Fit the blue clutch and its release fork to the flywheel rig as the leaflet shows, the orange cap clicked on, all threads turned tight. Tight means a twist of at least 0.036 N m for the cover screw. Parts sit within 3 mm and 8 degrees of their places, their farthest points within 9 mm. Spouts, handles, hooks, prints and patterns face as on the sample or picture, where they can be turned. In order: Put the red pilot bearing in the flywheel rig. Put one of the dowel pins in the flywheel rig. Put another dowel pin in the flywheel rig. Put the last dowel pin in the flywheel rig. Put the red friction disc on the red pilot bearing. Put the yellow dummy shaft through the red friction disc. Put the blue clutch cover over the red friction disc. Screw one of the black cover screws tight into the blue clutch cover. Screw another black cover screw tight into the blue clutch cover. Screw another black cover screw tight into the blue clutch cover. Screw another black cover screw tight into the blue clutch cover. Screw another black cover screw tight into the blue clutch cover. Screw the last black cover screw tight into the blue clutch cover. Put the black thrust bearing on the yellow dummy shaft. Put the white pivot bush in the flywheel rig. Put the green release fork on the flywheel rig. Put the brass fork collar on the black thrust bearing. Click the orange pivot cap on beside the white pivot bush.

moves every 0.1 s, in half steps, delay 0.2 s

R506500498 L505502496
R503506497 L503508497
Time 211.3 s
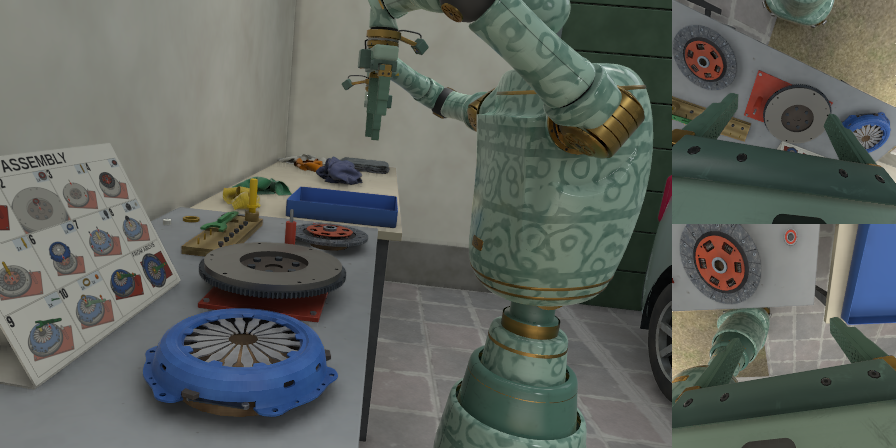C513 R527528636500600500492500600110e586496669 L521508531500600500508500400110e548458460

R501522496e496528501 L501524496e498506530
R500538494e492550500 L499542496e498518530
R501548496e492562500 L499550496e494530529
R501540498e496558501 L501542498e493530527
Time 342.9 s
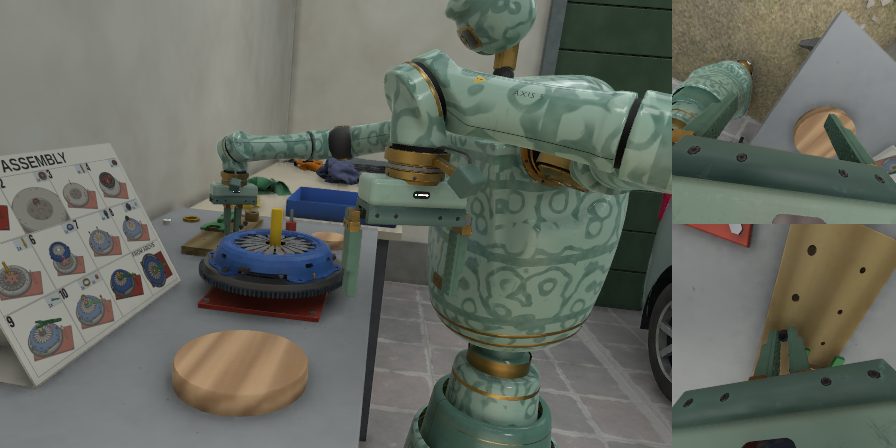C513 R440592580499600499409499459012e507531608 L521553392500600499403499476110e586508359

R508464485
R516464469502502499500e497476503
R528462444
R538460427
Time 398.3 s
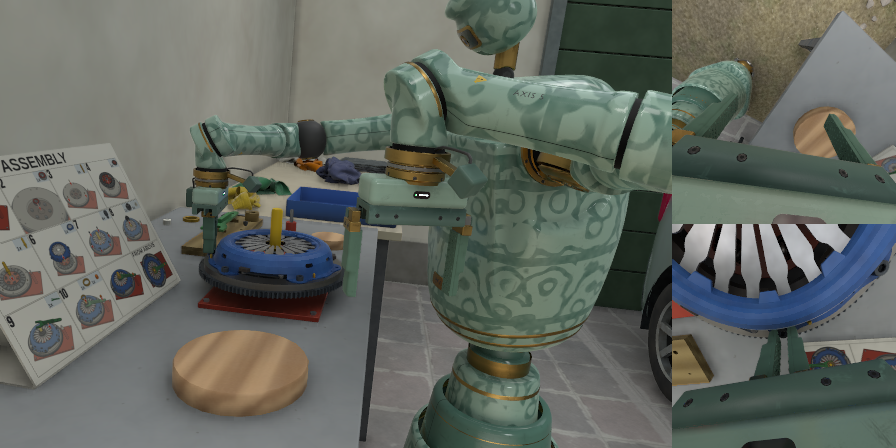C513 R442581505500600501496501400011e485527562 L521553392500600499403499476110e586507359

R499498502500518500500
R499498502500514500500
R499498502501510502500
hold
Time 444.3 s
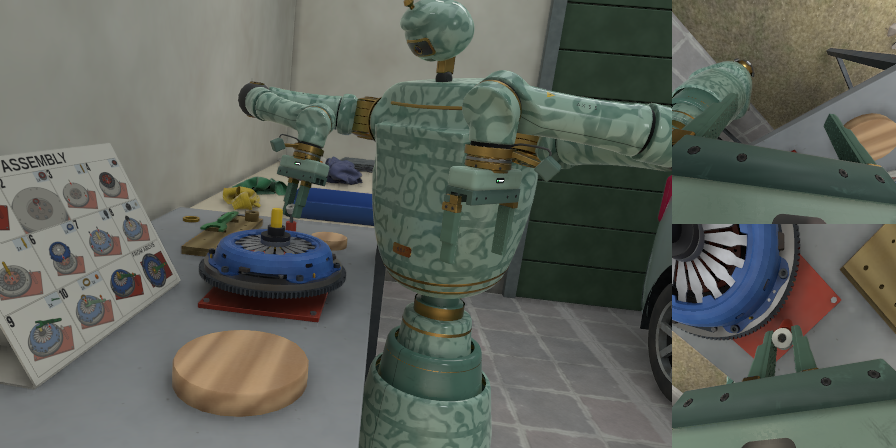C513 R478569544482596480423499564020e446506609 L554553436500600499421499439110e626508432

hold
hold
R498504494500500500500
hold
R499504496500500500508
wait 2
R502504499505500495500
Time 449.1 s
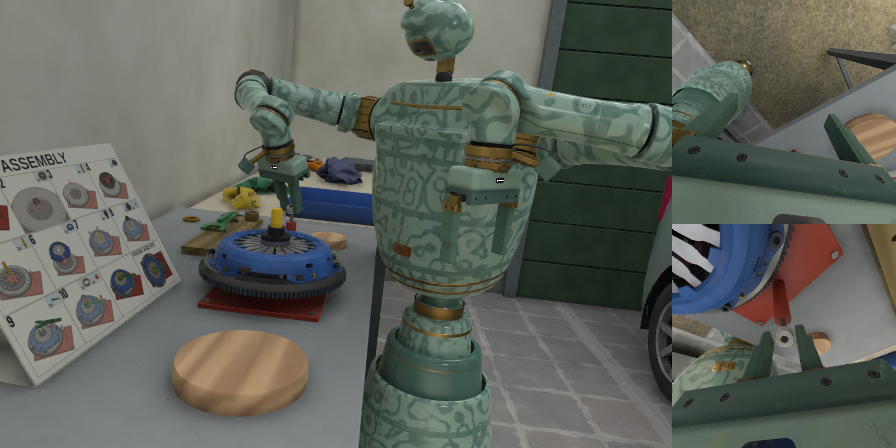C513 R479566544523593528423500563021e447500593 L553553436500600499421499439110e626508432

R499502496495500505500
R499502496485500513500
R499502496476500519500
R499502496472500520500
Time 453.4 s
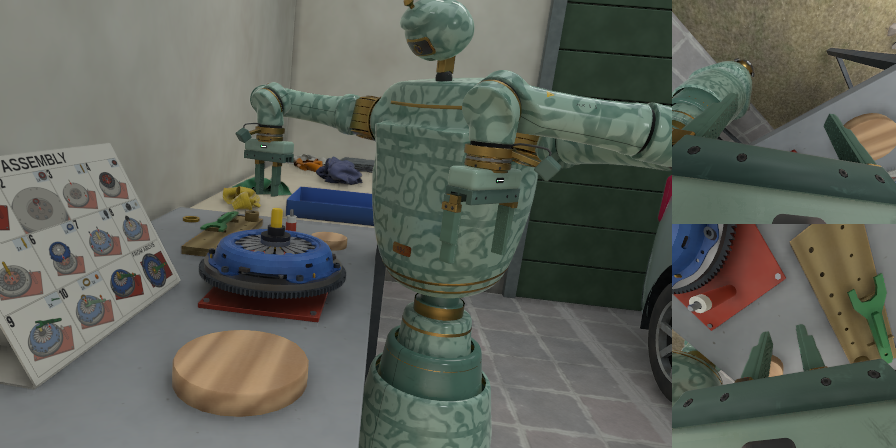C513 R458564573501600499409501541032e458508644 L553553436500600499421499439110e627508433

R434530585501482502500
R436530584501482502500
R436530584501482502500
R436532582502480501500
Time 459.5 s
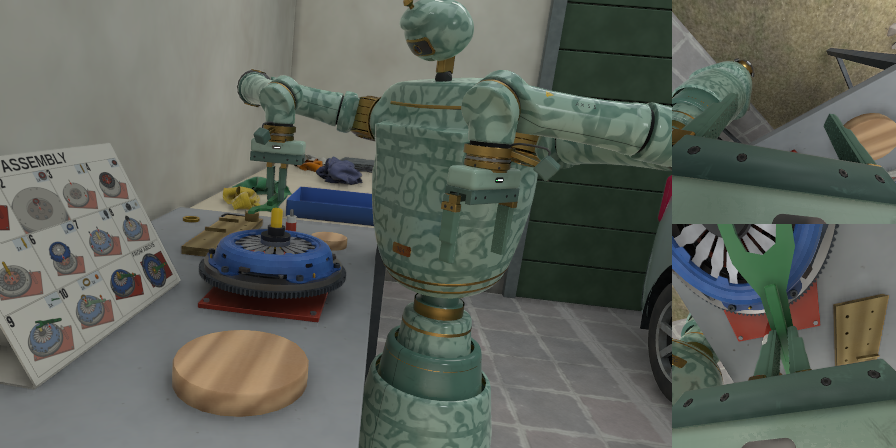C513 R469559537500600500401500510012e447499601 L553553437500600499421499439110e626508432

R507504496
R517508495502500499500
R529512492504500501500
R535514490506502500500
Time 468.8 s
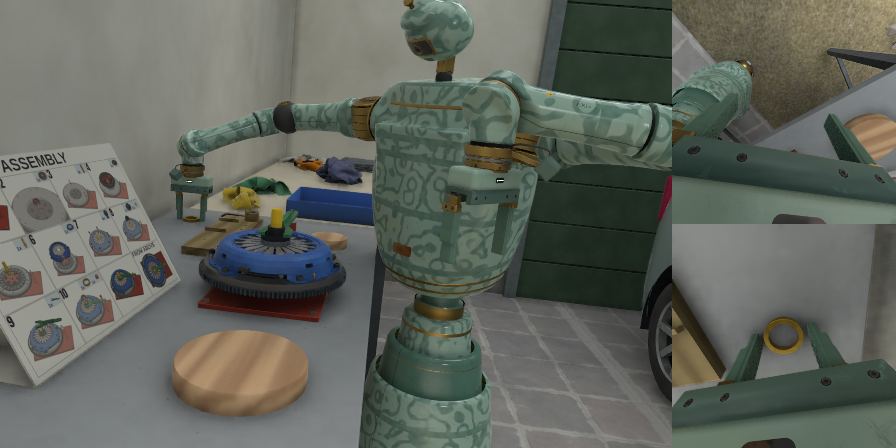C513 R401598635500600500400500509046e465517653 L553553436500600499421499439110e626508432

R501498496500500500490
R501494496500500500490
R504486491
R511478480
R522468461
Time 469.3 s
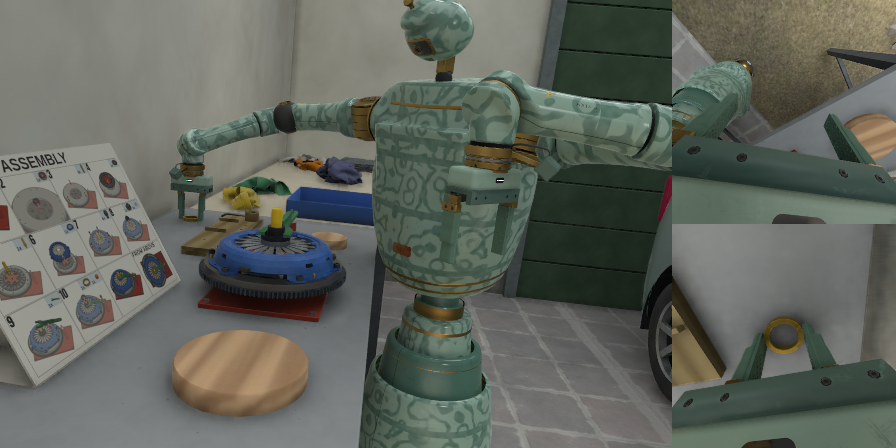C513 R401597634500600500400500509046e465517653 L553553436500600499421499439110e626508432

R536460436
R547458416
R555458406
R556462401
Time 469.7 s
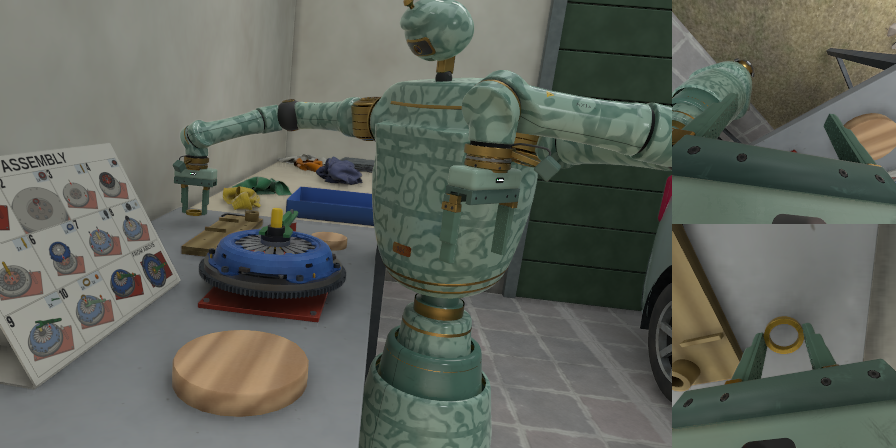C513 R407589623499600500400499510046e467515656 L553553436500600499421499439110e626508432

R555462400
R557464399
R557464401
R555466400
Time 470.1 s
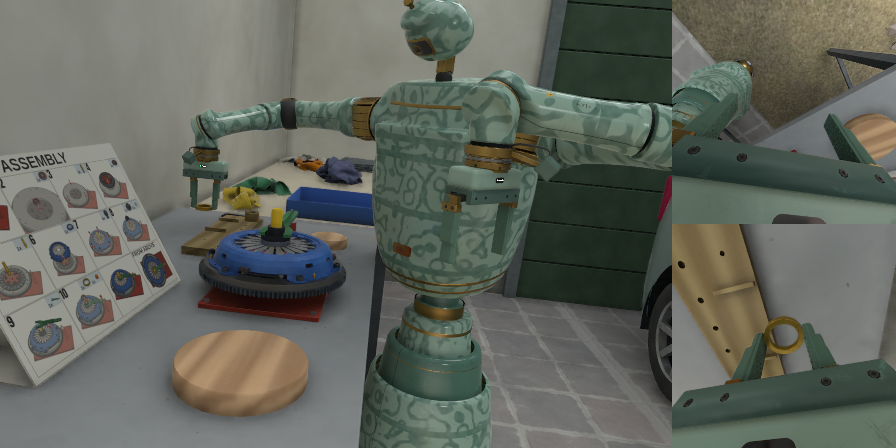C513 R419581603499600500400499510046e465514653 L553553436500600499421499439110e626508432

R555464400e477492471
R555466400e473486462
R555464400
R556466401
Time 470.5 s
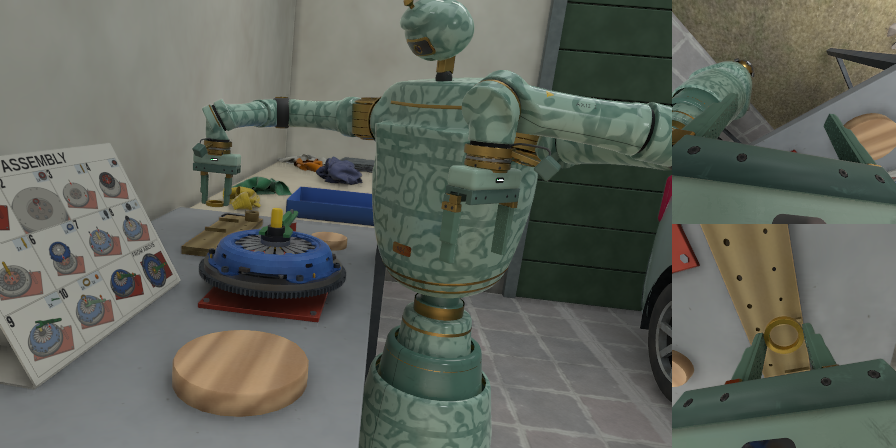C513 R430573582499600500400499510046e459513645 L553553436500600499421499439110e626508432

R554464402
R554464402
R556466401
R554466402
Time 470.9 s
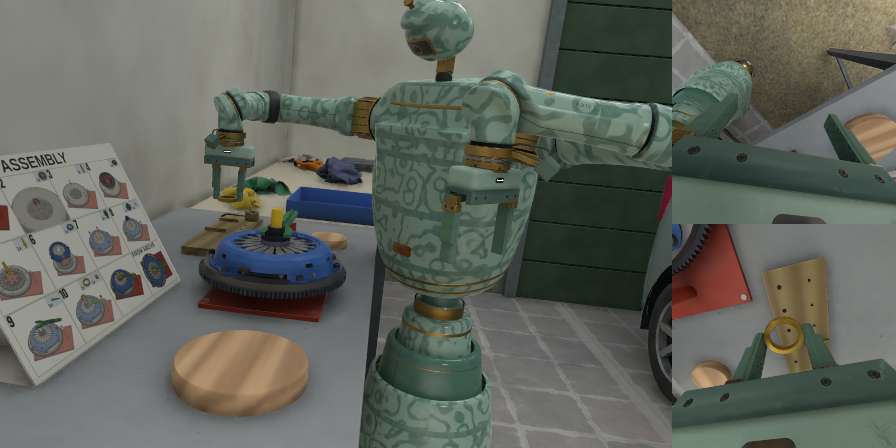C513 R441565562500600499400500510046e451509630 L553553436500600499421499439110e626508432

R555466400501500498500
R553466400
R554466402
R554466402
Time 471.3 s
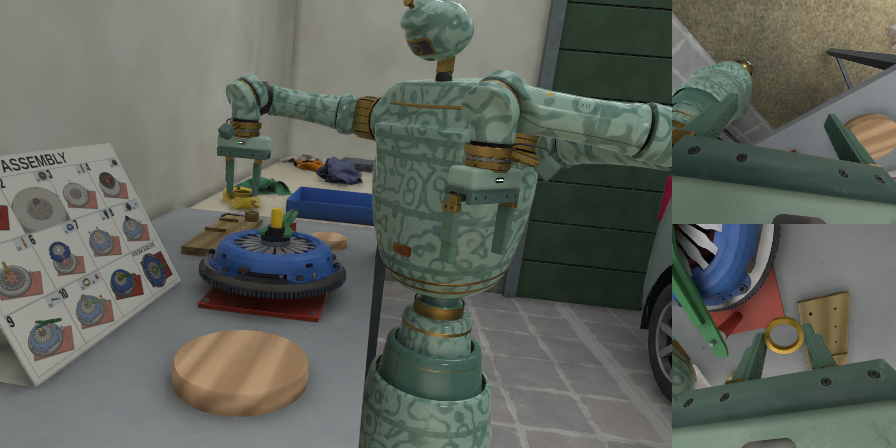C513 R453557541500600500400500510046e447503609 L553553436500600499421499439110e626508432

R554466402
R554468402
R553468400
R552474403
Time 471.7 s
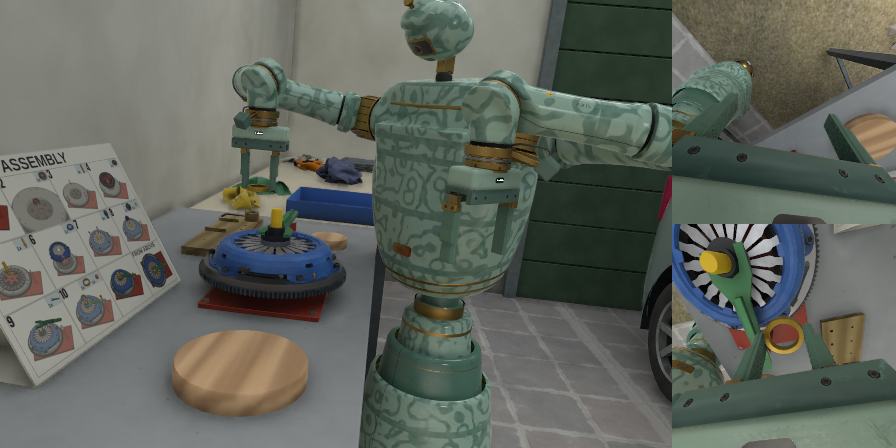C513 R464550521500600500401500510046e449496587 L553553436500600499421499439110e626508432

R551482407
R536498430
R516516462
R501524487
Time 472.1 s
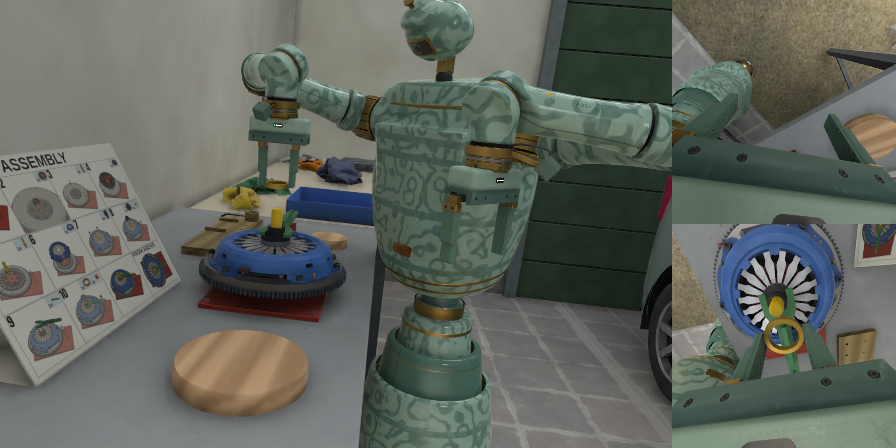C513 R474546503500600500400500510046e456492569 L554553436500600499421499439110e626508432

hold
R499506496
hold
hold
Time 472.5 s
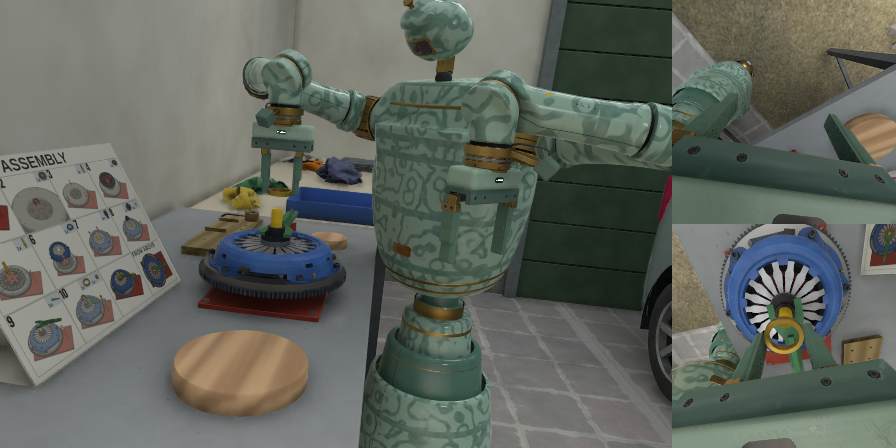C513 R475548502500600500400500510046e456494568 L553553436500600499421499439110e626508432

hold
R497502497
R496504495
R496504495
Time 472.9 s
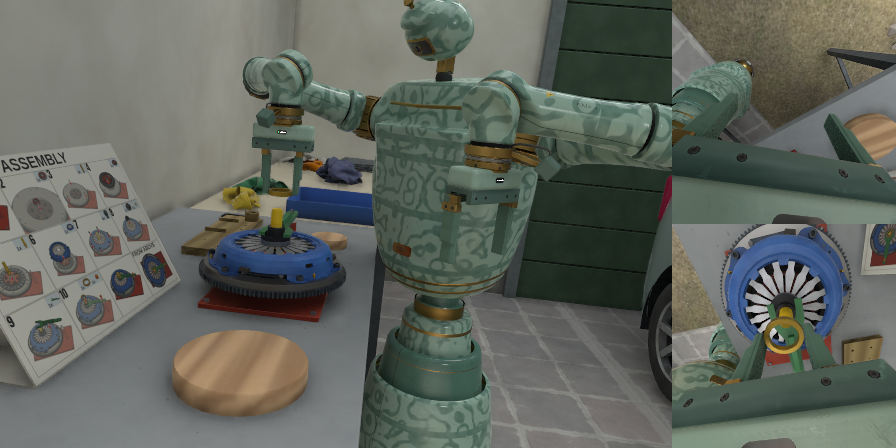C513 R475549502500600500400500510046e456494568 L553553436500600499421499439110e626508432

hold
hold
hold
R496516495
R495530491501500502500
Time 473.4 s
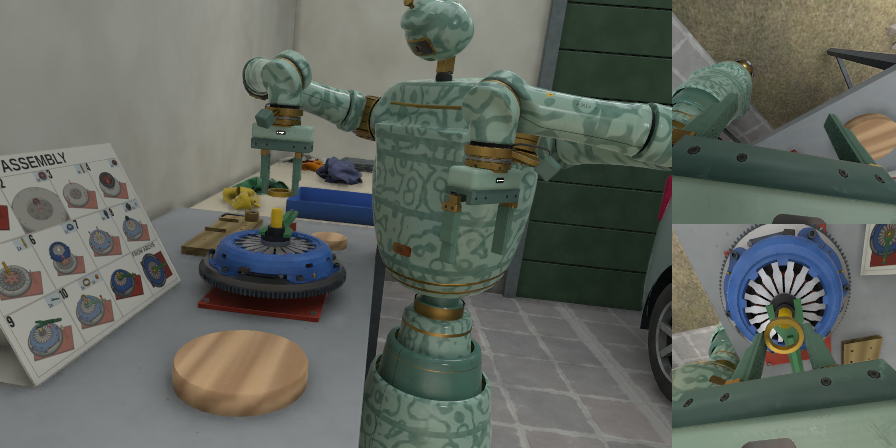C513 R474549502500600500400500510046e456494568 L553553436500600499421499439110e626508432

R495546491
R497554490
R498554494
R499546496
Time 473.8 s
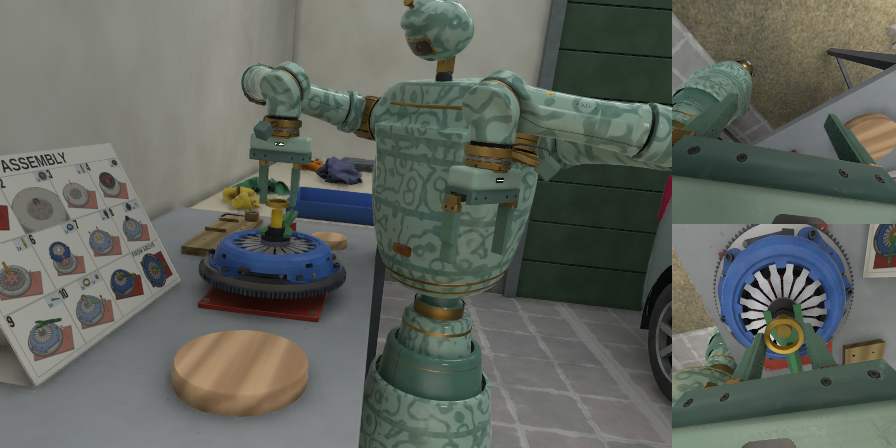C513 R474557502500600500400500510046e455499567 L553553436500600499421499439110e626508432

R499532496
R498522494
R499518496
R499518496
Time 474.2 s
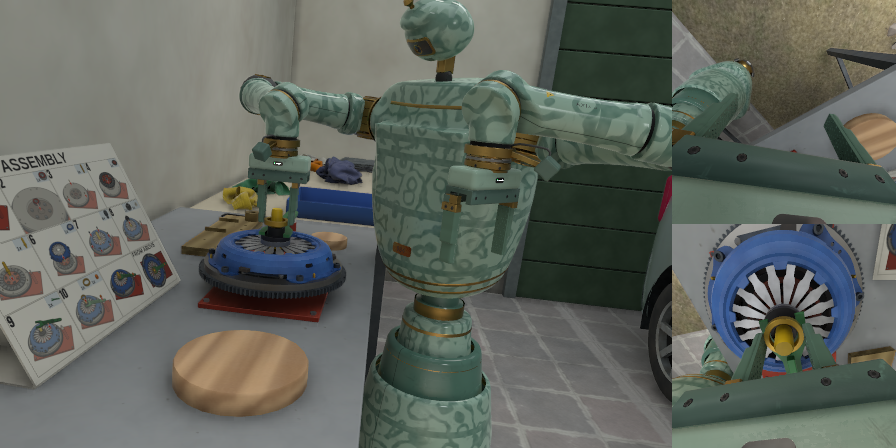C513 R474564501500600500400500510046e455504567 L553553436500600499421499439110e626508432

R497518497
R499514496
R499510496
hold
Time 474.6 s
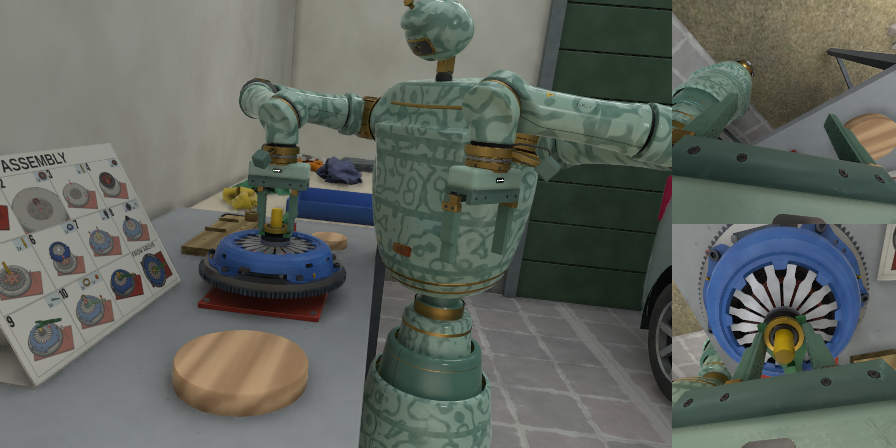C513 R474567502499600500400499510046e454506567 L553553436500600499421499439110e626508432

hold
R499504496
R497502497500500500511
hold
R499502496
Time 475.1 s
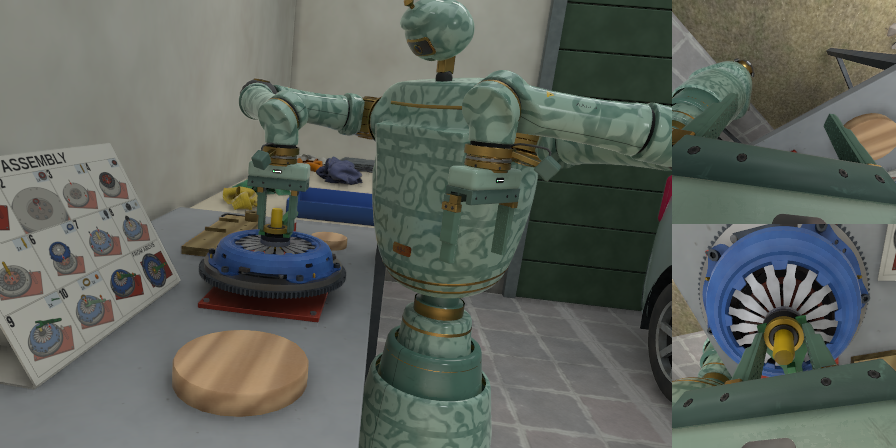C513 R474567502500600500400500510047e454506567 L553553436500600499421499439110e626508432

hold
R499500496
R499492496
R499478496
R499452496
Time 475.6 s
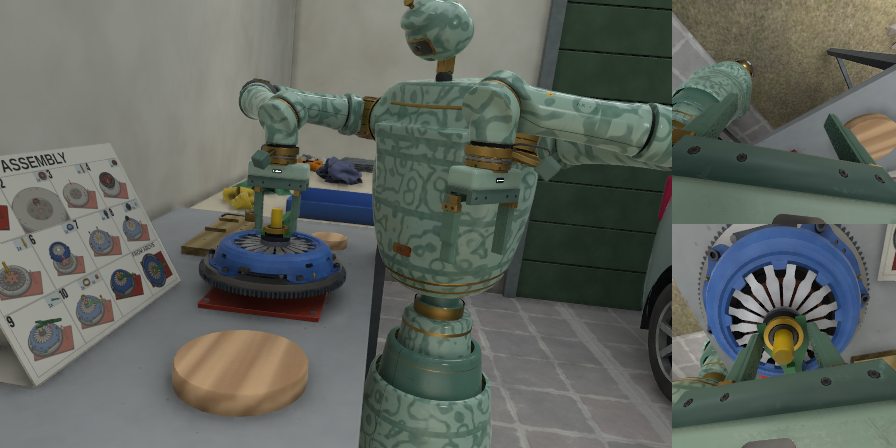C513 R473566502500600499400500510057e454505567 L553553436500600499421499439110e626508432

R496432499
R481436522
R464454550500500500481
R449480570498500501500
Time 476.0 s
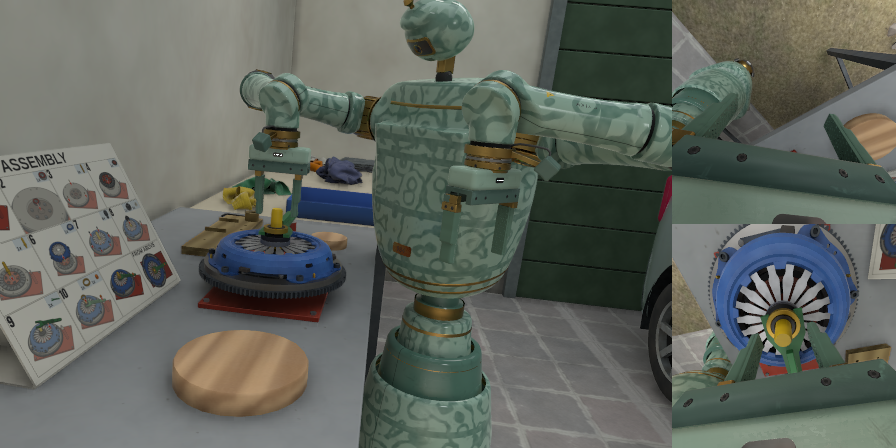C513 R473555502500600499400500510057e454497570 L554553436500600499421499439110e626508432

R442500581498500501500e463514620
R439514586498500501500
R439522586
R439526586498500501500
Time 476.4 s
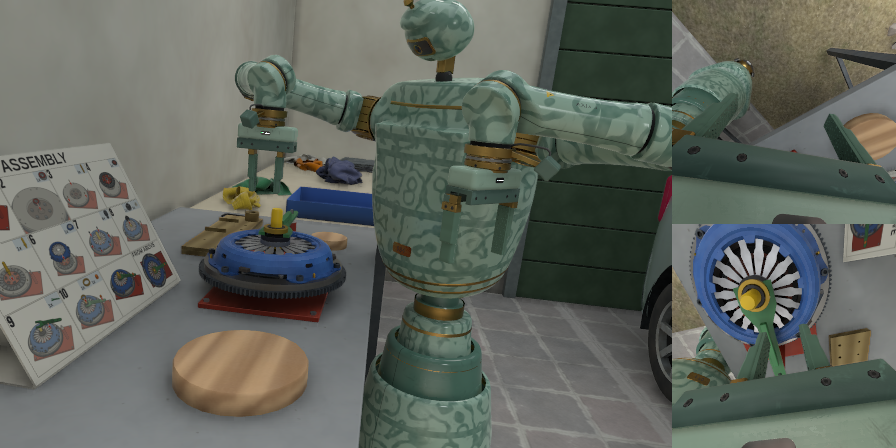C513 R463551518499600497400499510038e448498589 L553553437500600499421499439110e626508432

R439526586
R439526586498502501500
R441526585
R439528586498500501500
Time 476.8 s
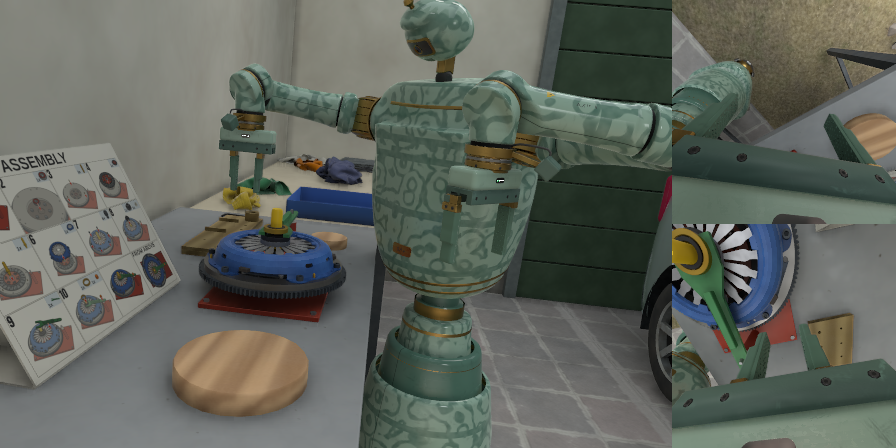C513 R450556537499600495400499510038e447504610 L553553436500600499421499439110e627508432

R440526583
R439526586500500500500
R439526586498500501500
R439526586
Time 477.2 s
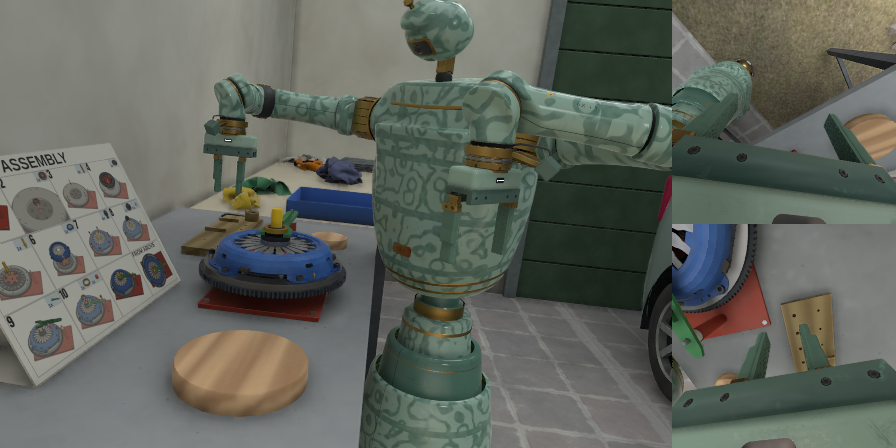C513 R438561556499600493401500510038e451509629 L553553436500600499421499439110e627508432

R442526583498502501500
R440526583
R440524583498500501500
R444522576498500501500
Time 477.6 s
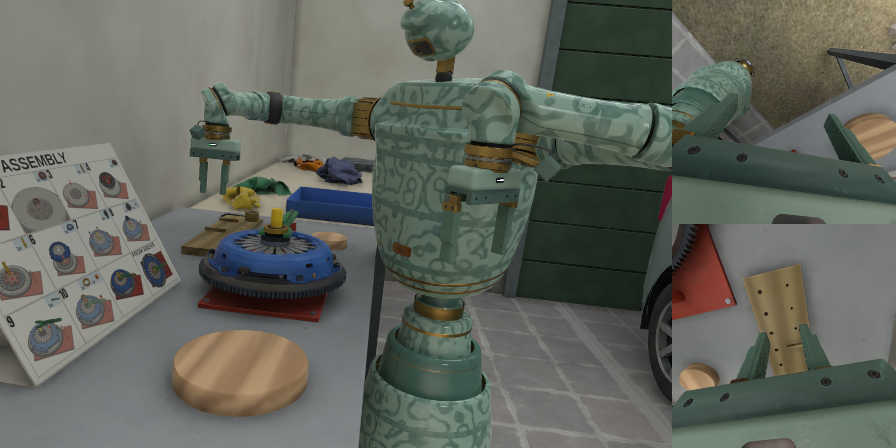C513 R426566575499600491401500511038e457512642 L553553436500600499421499439110e627508432

R450522568
R465516547
R478510527
R489504511
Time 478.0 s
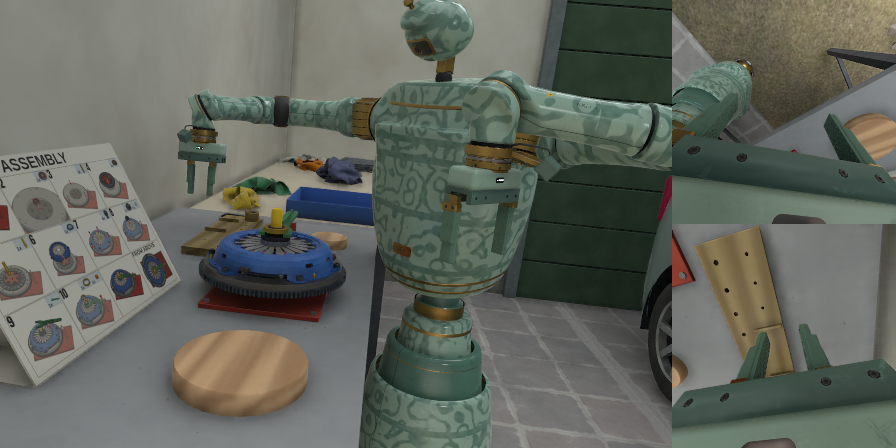C513 R415570591499600490401500511038e461514649 L553553436500600499421499439110e626508432

hold
hold
R501502496
R501502496498500501500
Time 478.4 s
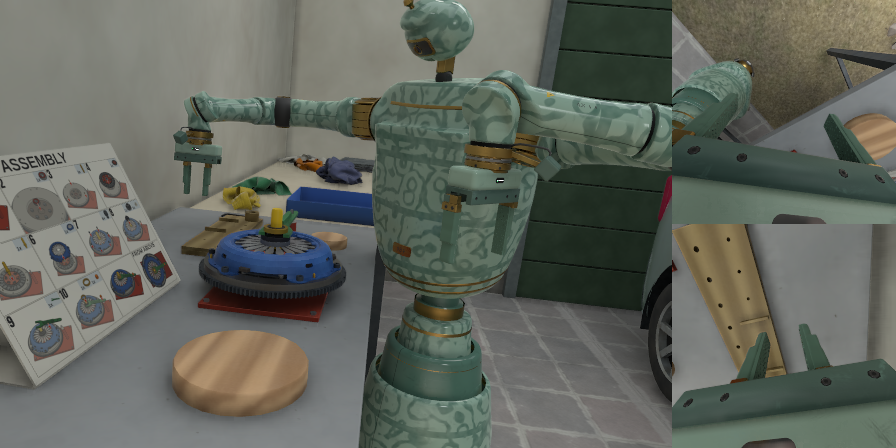C513 R413571594499600491401500511038e462514649 L553553436500600499421499439110e626508432

hold
B501501501
B505505503
B511510506
R500502492502500499500 B516516509
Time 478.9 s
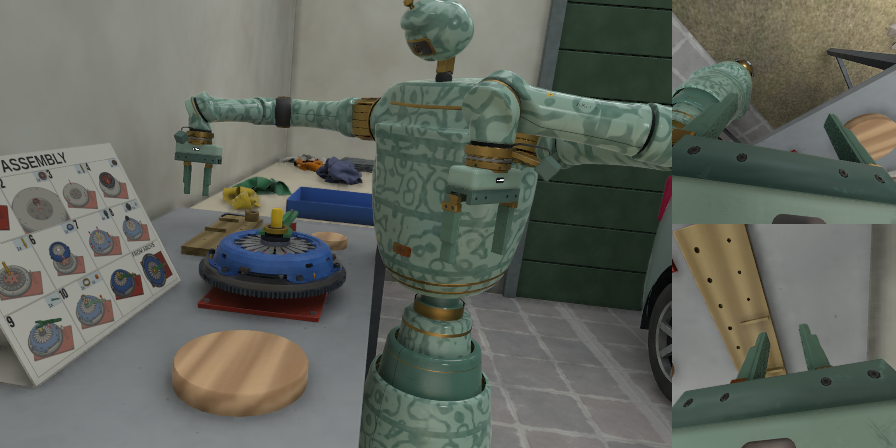C513 R413571593498599489401499511038e461514648 L554553436500600499421499439110e627508432

B521521512
B524524514
B527527516
B529530519
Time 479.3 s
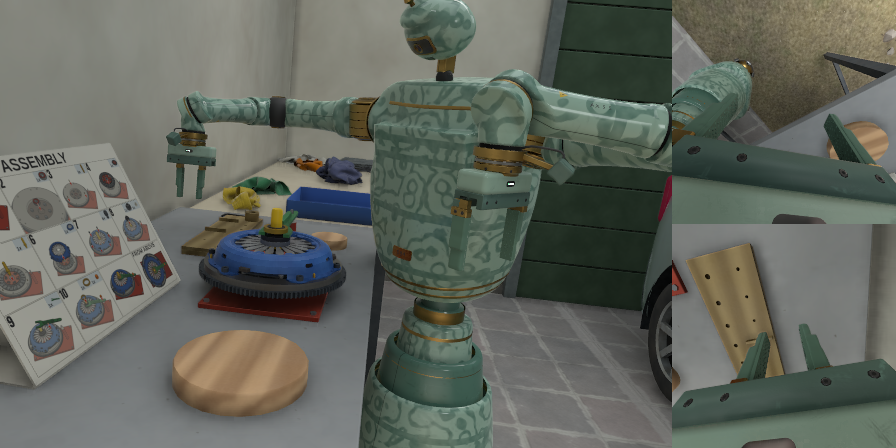C513 R411571579499600490400499508038e457514634 L556553426500600499423499437110e628508422

B529528517
B527525515
B523523513
B519520511
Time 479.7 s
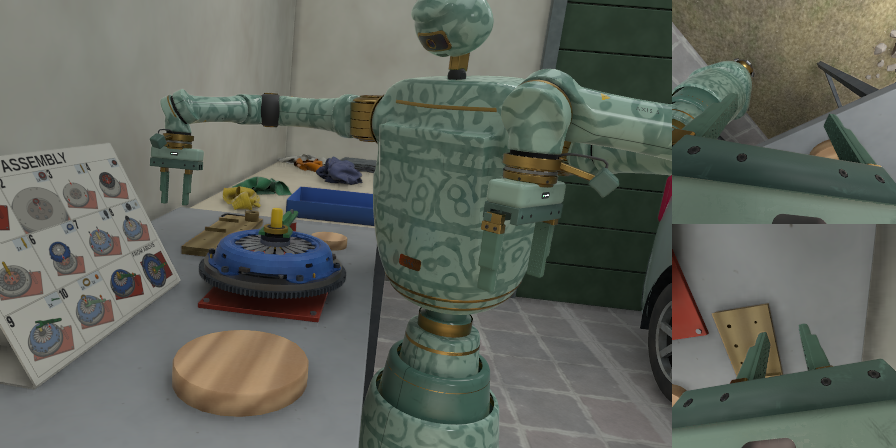C513 R407572553500600490400500503038e451514610 L559554408500600499426500433110e630507407

B517517508
B511511505
hold
hold
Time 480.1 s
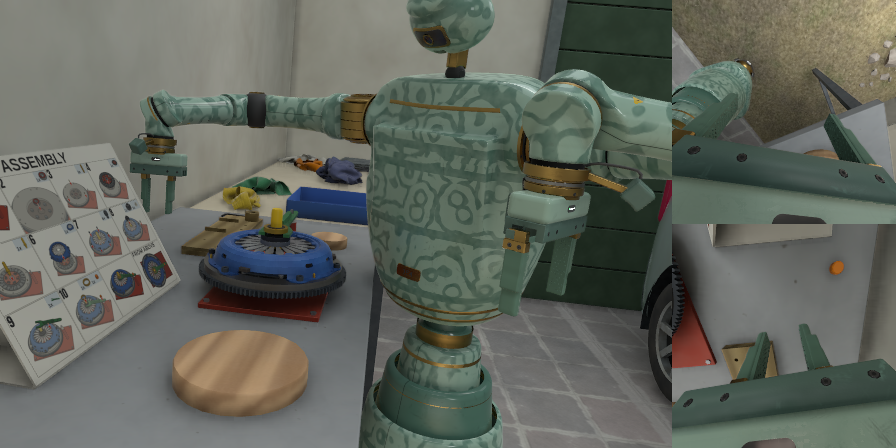C513 R406572536500600491400500500038e450514599 L562554395500600500428500431110e636507400

hold
hold
hold
hold
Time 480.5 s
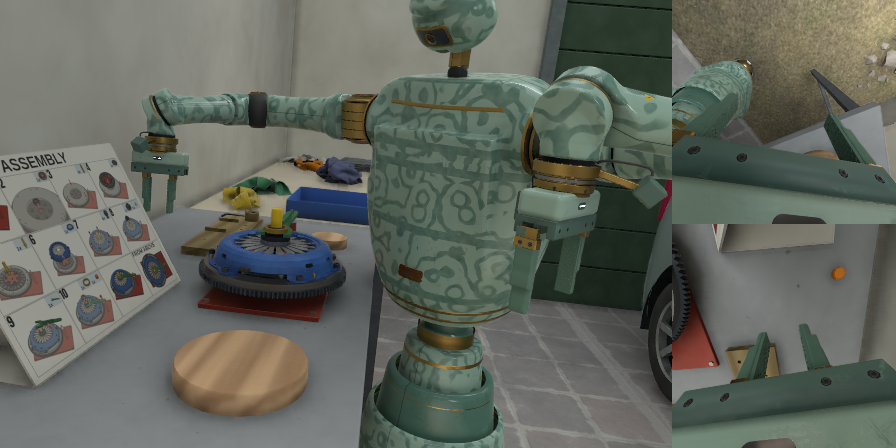C513 R406571537500600490400500500038e450514599 L563554396500600499428499430110e636507400

hold
hold
hold
hold
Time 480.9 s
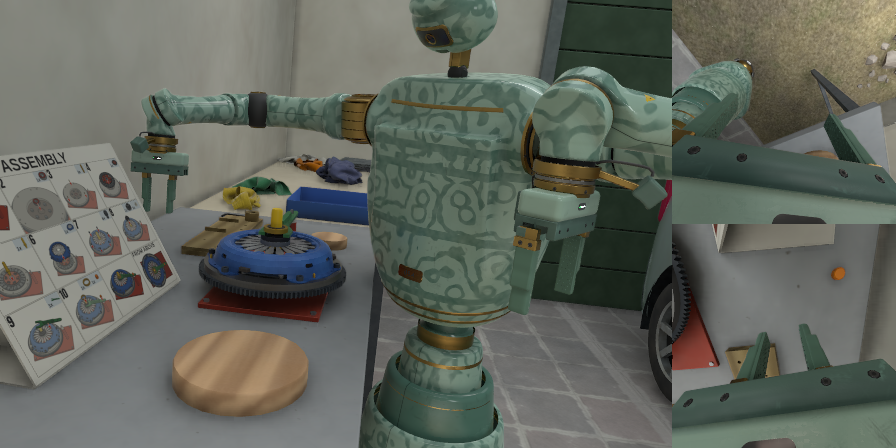C513 R406571536500600490400500500038e450514599 L563554396500600499428499430110e636507400

R491506496
R478512489
R457522481
R440530471
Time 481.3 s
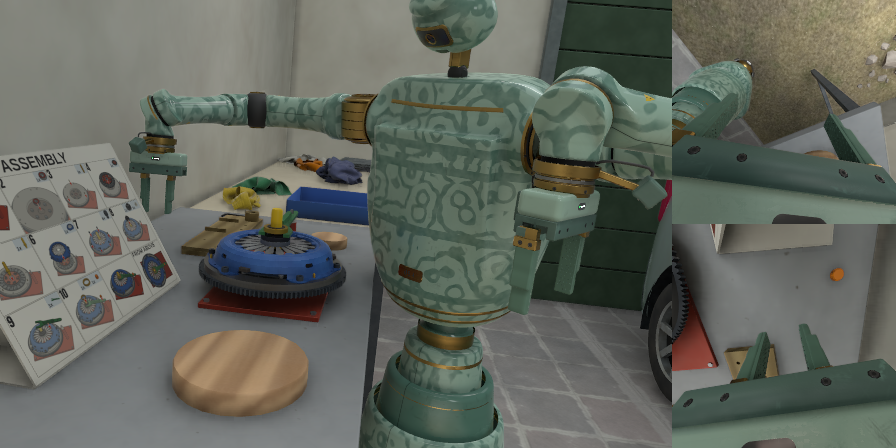C513 R404572536500600490400500500038e449514597 L563554396500600499428499430110e636507400

R424540465500500500500
R416546461
R421548464
R436548470
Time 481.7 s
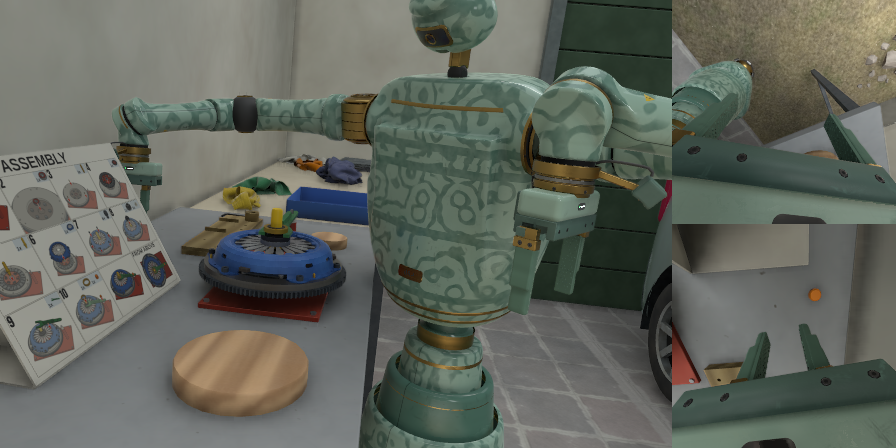C513 R389579529501600490400501500038e442518582 L563554396500600499428499430110e636507400

R462540484499500502500
R486532494
R498518501
hold
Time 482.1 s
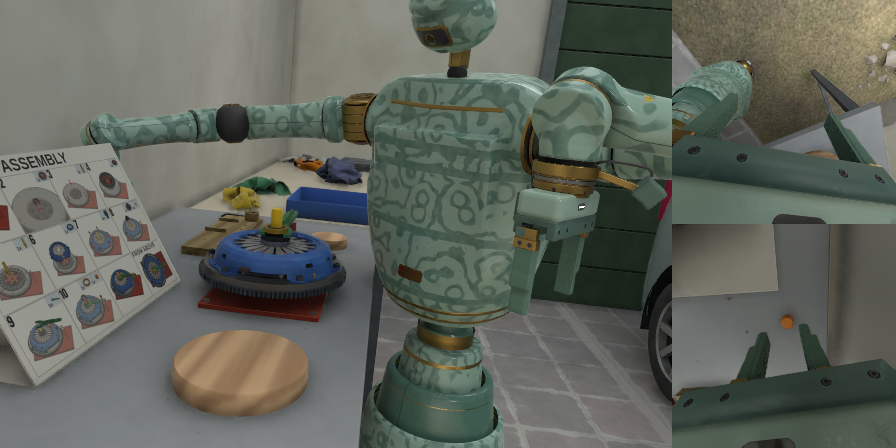C513 R381587525500599490400500500038e439523571 L563554396500600499428499430110e636507400

hold
hold
hold
R501502504
hold
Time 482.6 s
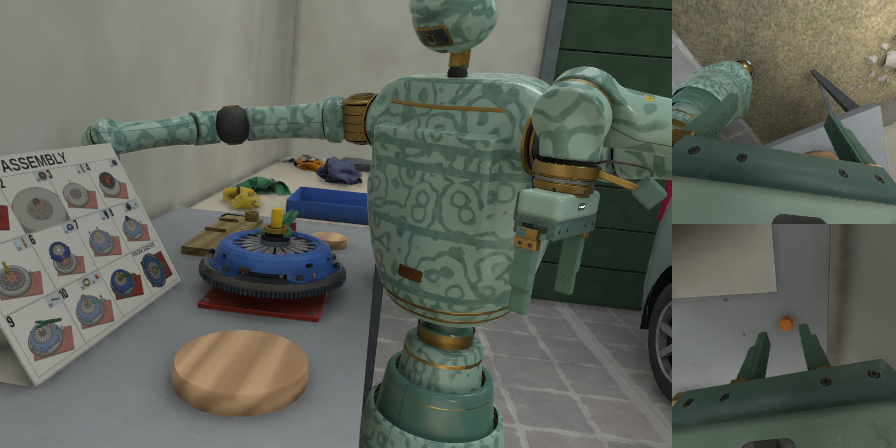C513 R381588525500599490400500500038e440523571 L563554396500600499428500430110e636507400

R501502504
R502500501
hold
hold
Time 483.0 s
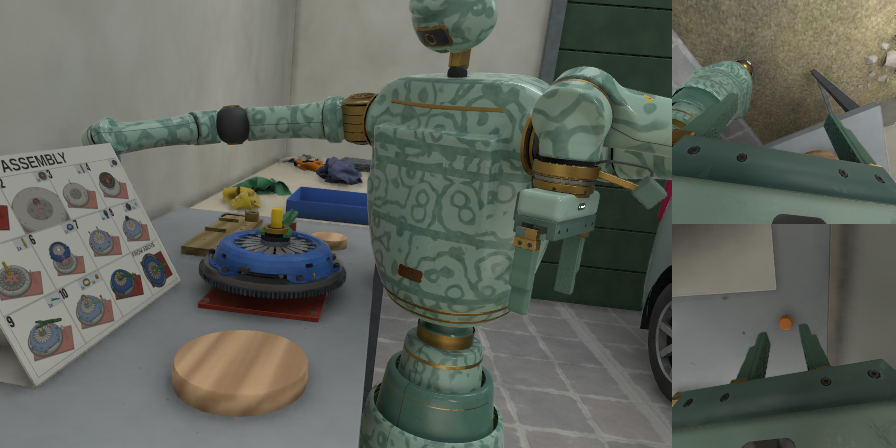C513 R381588525500599490400500500038e440523571 L563554396500600499428500430110e636507400

R498510499
R496522495
R496534493499502498500
R495542495
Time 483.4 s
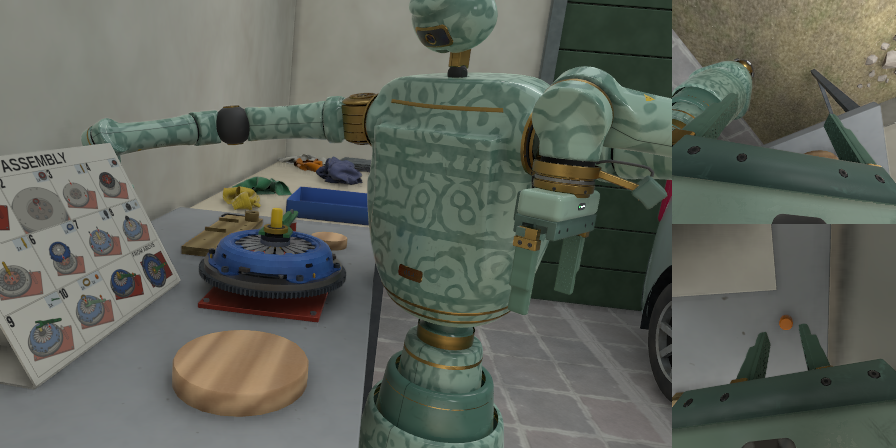C513 R381590525500599490400500500038e440524570 L563554396500600499428499430110e636507400

R497538497
R499528498
R500514500
hold
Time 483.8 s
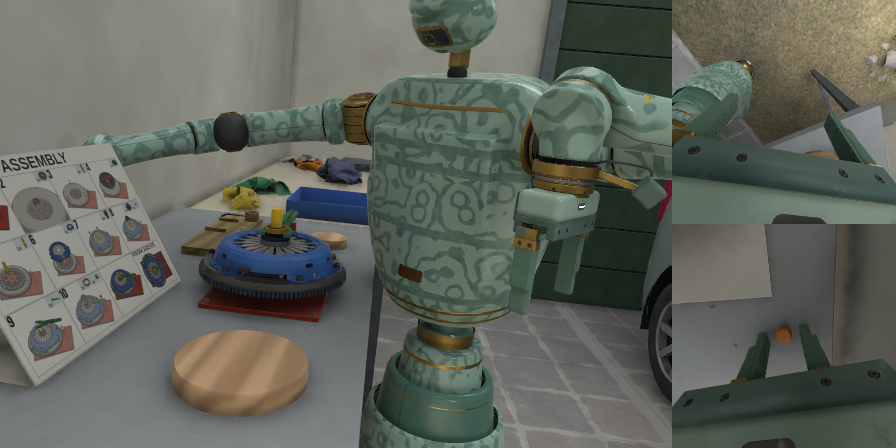C513 R380597524501599490400501500038e440527566 L563554396500600499428500430110e636507400

hold
R500502500500500500462
hold
hold
hold
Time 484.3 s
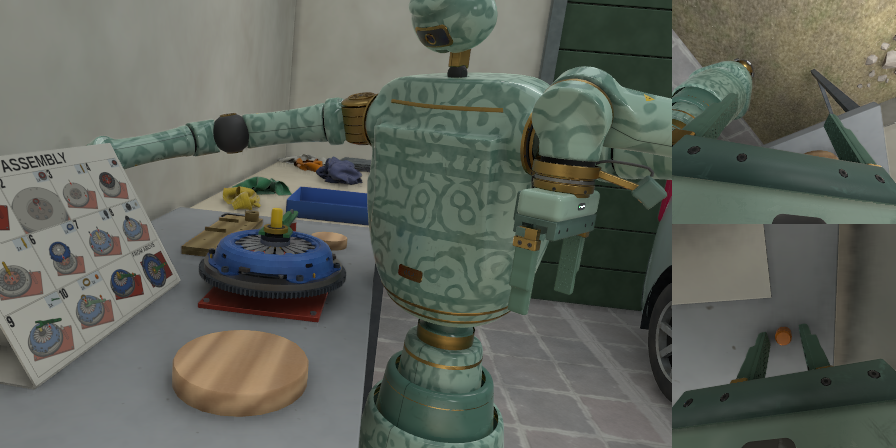C513 R380597524501599490400501500020e440528566 L563554396500600499428499430110e636507400

hold
R501496502
R501490502
R500478500
R500462500
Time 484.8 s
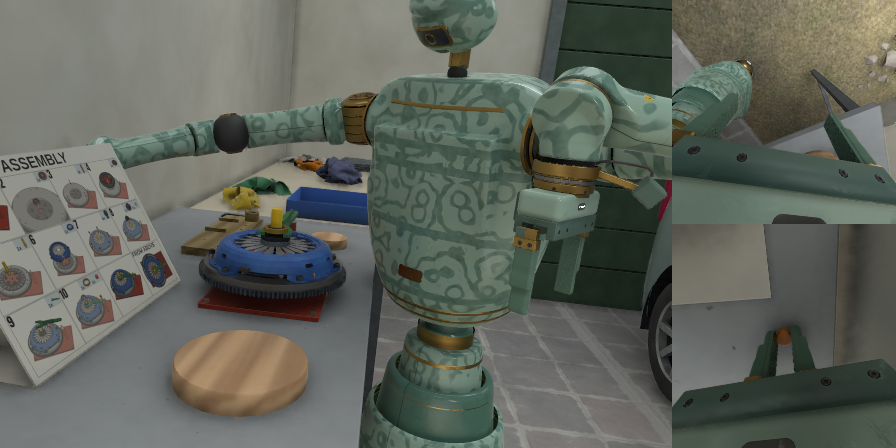C513 R380597524501599490400501500018e440527566 L563554396500600499428500430110e636507400

R501438502500498500500e496464516
R502418501500496500500e497454518
R502400501
R504394501502496499500
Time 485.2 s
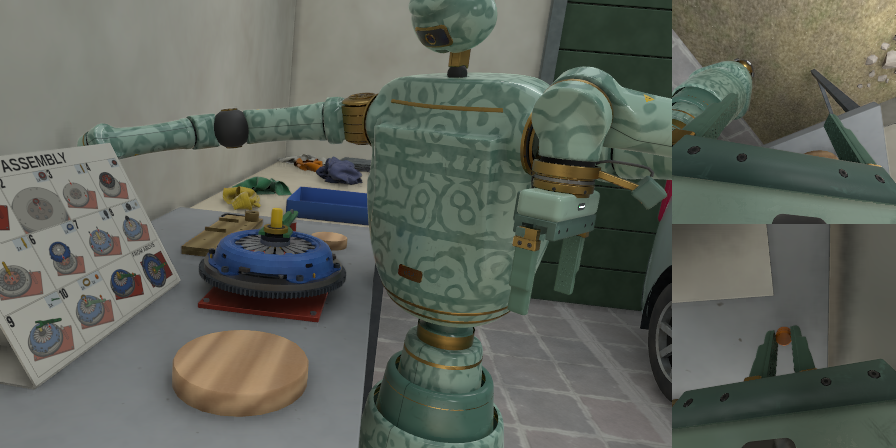C513 R380587524500599490400500500018e439521569 L563554396500600499428500430110e636507400

R513394503
R525396501500496500500
R547406504500496500500
R565416503500496500500
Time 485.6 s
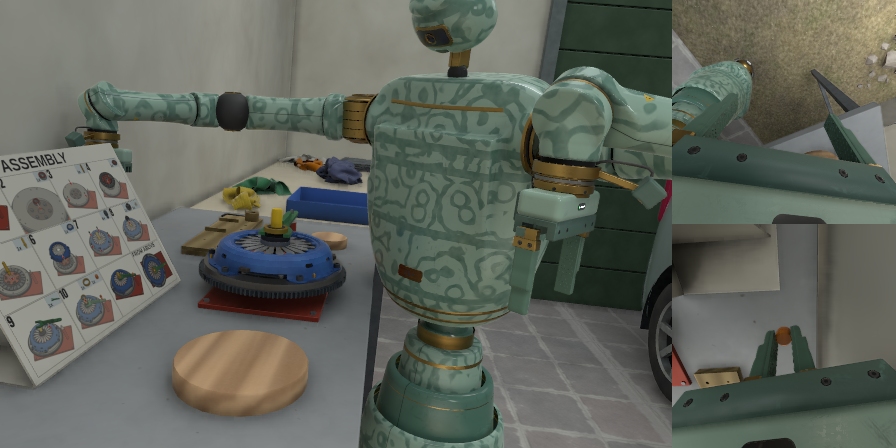C513 R382565524500600490400500498018e439512573 L563554396500600499428500430110e636507400

R582436504502496499500
R595456505501496498500
R605478504501496498500
R611494504
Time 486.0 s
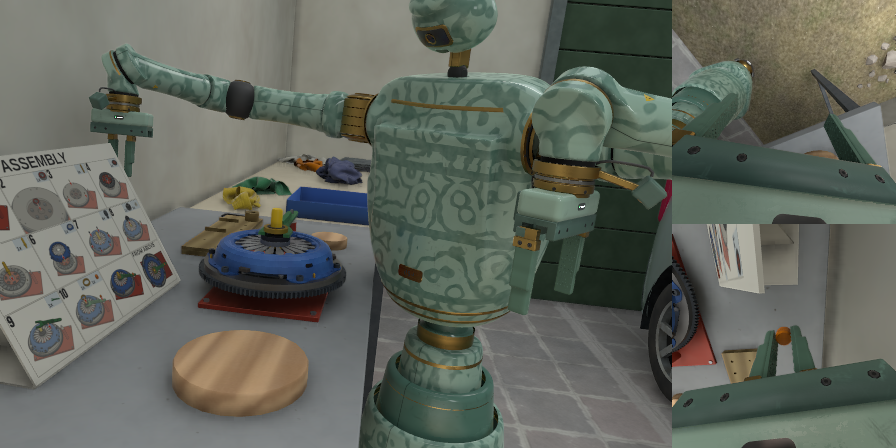C513 R396548524499600490400499495018e443507585 L563554396500600499428500430110e636507400

R611506504499496496500
R613512504499496496500
R613516504
R611516504501498498500
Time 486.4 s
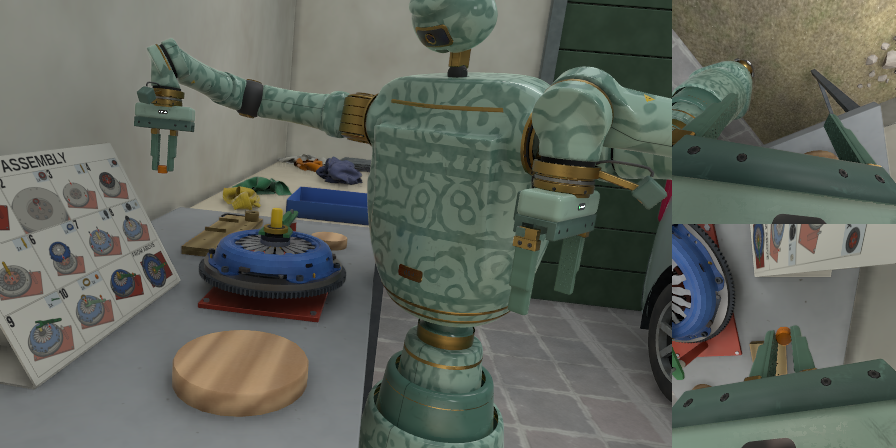C513 R418547525500599490400499492018e448508595 L563554396500600499428500430110e636507400

R603516504501496498500
R590514504
R567512502
R544510500
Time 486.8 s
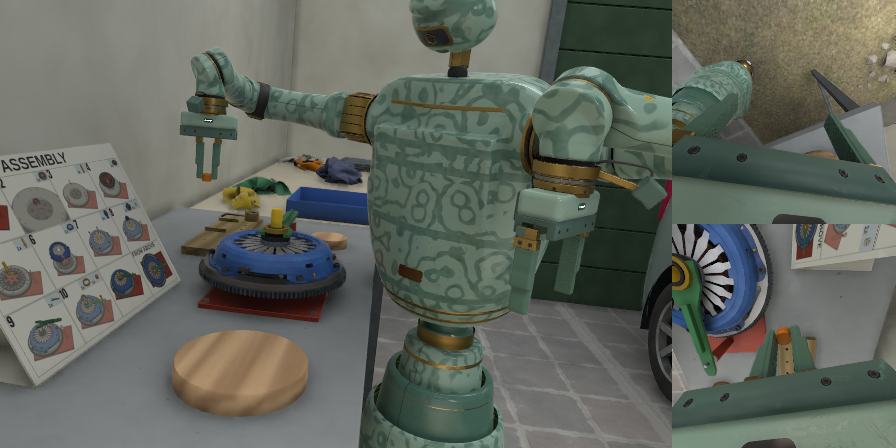C513 R439549525500600490400499490018e451508601 L563554396500600499428500430110e636507400

R521506500
hold
hold
hold
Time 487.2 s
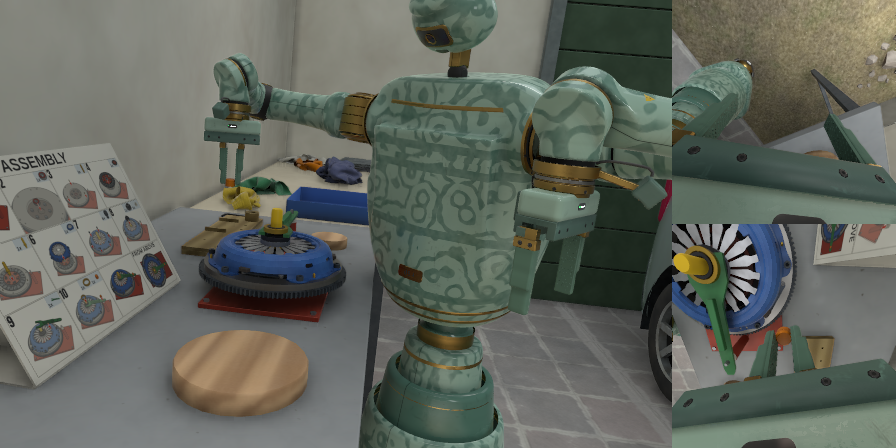C513 R447550526501600490400500490018e451509602 L563554396500600499428500430110e636507400

B497502498
B488506493
B476513486
B465519480
